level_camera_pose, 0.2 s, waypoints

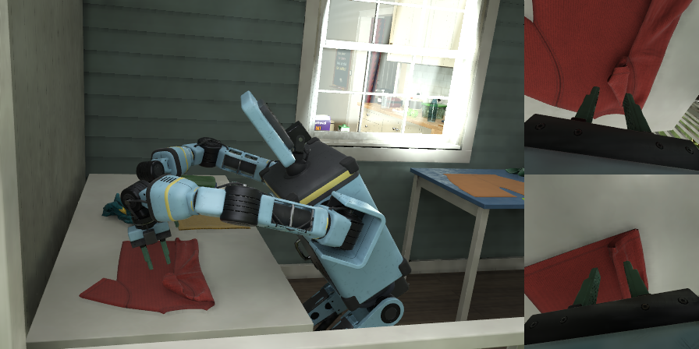R -277 633 1607, 32 94 8, 94 -33 11, 40. L -250 623 1291, 29 96 6, 92 -29 25, 40. Base. Camera 1514, 2 26 97, 100 -8 0
R431658652532594508594467511040 L438656573529596506592471525040 B500500500

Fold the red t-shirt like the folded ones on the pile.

R424650652519598505597480517040 L436647569513599499599487505040 B499500500
